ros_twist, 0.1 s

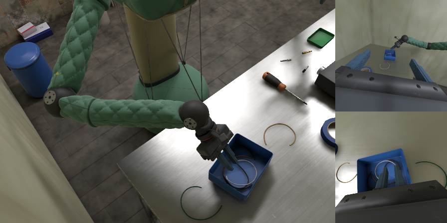R 903 -242 953, 63 25 -73, 36 -93 0, 18. L 716 308 1179, 37 -93 -7, -93 -36 -11, 110. Camera 1199 -559 1869, -52 22 -83, 50 86 -8

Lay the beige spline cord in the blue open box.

right_twist: {linear: {x: -0.039, y: 0.201, z: 0.057}, angular: {x: 0.01, y: -0.13, z: -0.68}}
right_gripper: {position: 0.022}
left_twist: {linear: {x: 0.000, y: -0.001, z: 0.000}, angular: {x: 0.00, y: 0.00, z: 0.00}}
left_gripper: {position: 0.110}
